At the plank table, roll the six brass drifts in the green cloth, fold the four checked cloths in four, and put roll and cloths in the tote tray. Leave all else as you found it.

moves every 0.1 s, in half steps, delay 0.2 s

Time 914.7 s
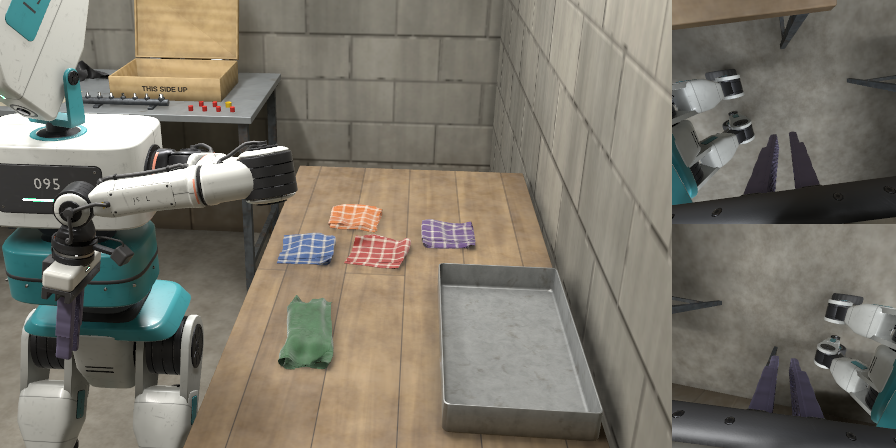C525 R346690535517598492508507599018e261624554 L389690532482598495492494401018e475612540

B501500513
B503500520
R502500500 L502500500 B504500527
B505500534
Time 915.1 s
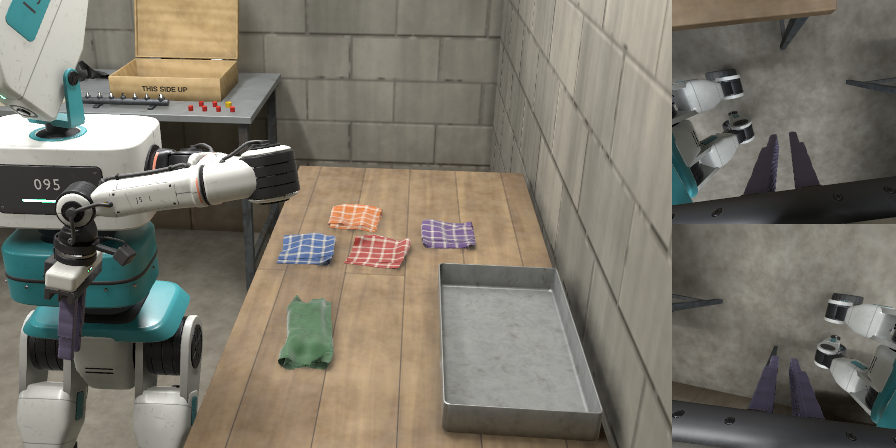C525 R348690534517598492506507600018e262624551 L391690531482598494494493400018e477612541

B505500540
B506500545
B507501550
B508501556
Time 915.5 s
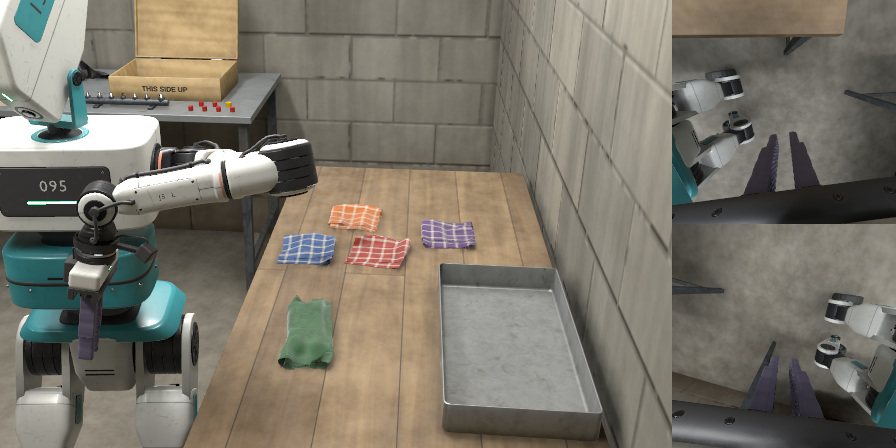C525 R355690530518598494497507600018e270624538 L398690531483598493503493400018e484612550

R502500500 L502500500 B508500561
B509500566
B509501569
B510501573
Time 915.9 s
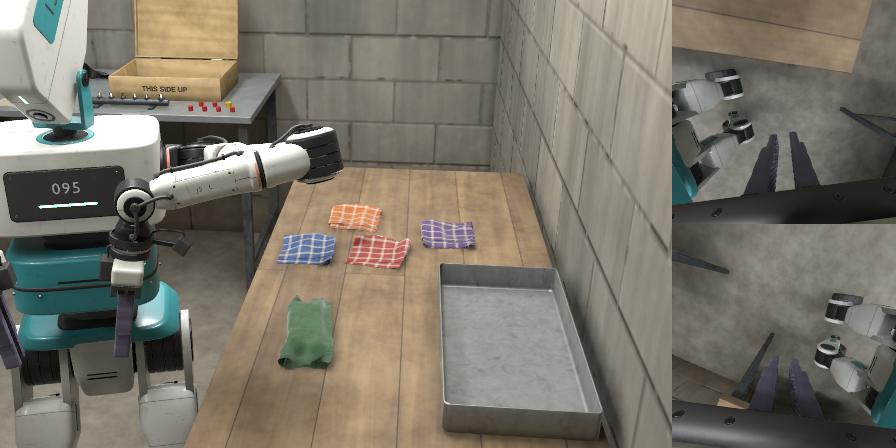C525 R372690524519598497479507597018e285624518 L414690534484598490521493403018e494612566

B510501576
B511501578
B511501580
R502500500 B511500581
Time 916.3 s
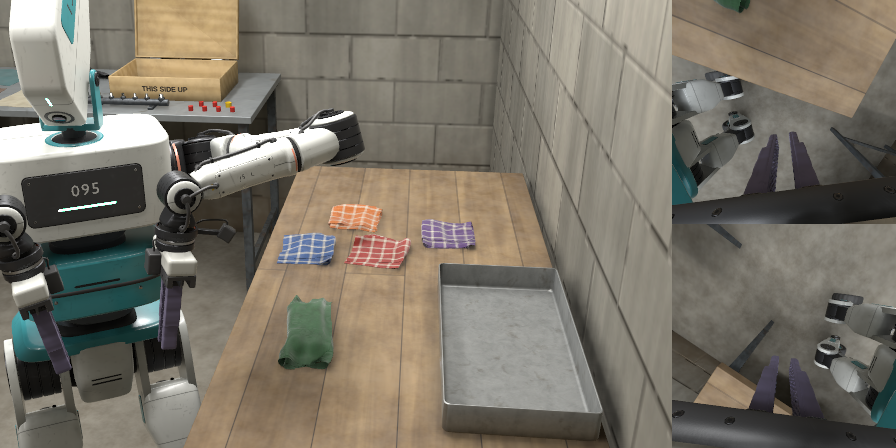C525 R393690522519598501458507590018e310624496 L432690540487598487543493410018e503612590

B511500582
B511501583
B511501583
B511501582
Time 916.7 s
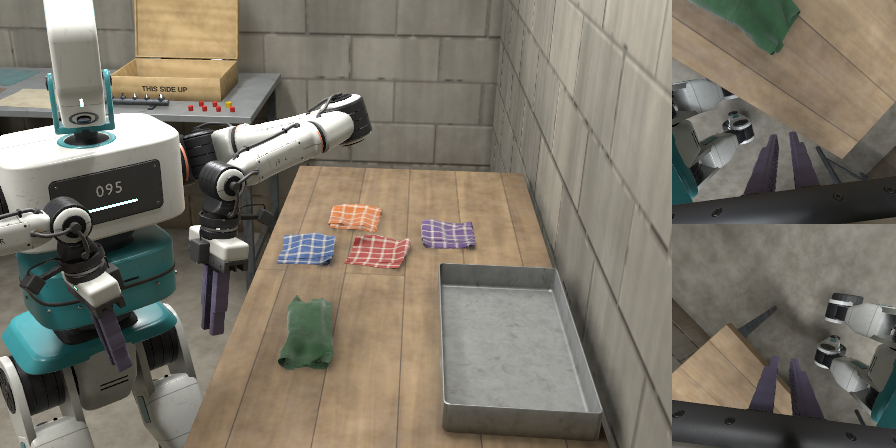C525 R417690524518598506436507577018e342624479 L449690552491598484564493423018e506612618

B510501580
B510501578
B510501576
B510501573
